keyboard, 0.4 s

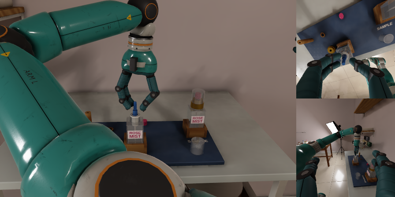R 347 108 457, -100 7 0, 0 -2 100, 126, tips 0 -75 146, 12 74 147, -12 74 147. L -25 277 561, -5 100 -2, 93 4 -37, 20, tips 0 18 145, 12 -19 146, -12 -20 146. Base. Camera 430, 1 42 91, 100 -2 0

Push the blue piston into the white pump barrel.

L> a11 r24 s6 x1 index 0 4 0 middle 0 4 0
